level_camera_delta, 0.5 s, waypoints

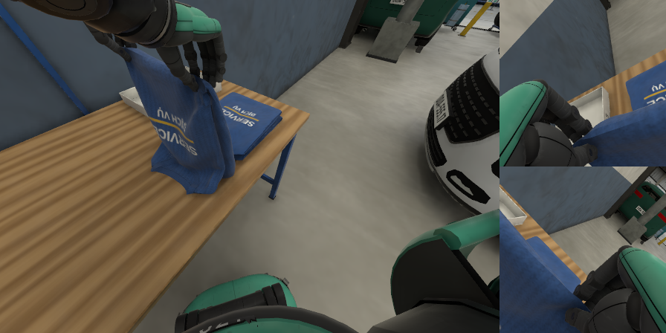R -89 146 316, 8 95 30, 25 -31 92, 1, tips 19 35 124, 21 53 126, 2 49 126, -13 47 122, -28 49 109. L -263 144 435, 11 95 29, -35 31 -88, 3, tips 14 -34 124, 22 -51 126, 3 -52 126, -13 -49 122, -28 -49 110. Base. Head -15 42. Camera 447, 3 78 62, 100 -4 0

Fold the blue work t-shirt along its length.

R521532534496500501499t503541478i497471485m503486492r500499499l500500500 L523533534497500502497t507457476i496528485m502515492r500501499l500499500 B500500500
